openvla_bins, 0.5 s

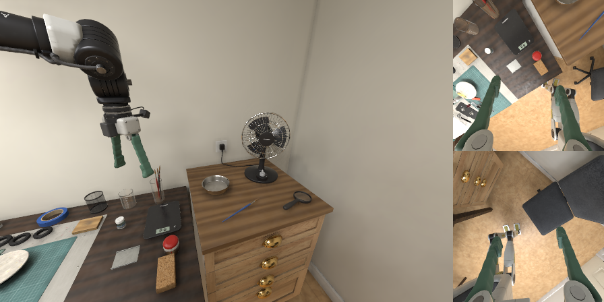R 452 223 73, 0 92 38, 90 17 -41, 124. L -297 54 481, 0 92 38, 90 17 -41, 124. Camera 1407, 0 -92 -38

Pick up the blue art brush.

128 128 128 128 128 128 255 135 143 131 138 138 115 232
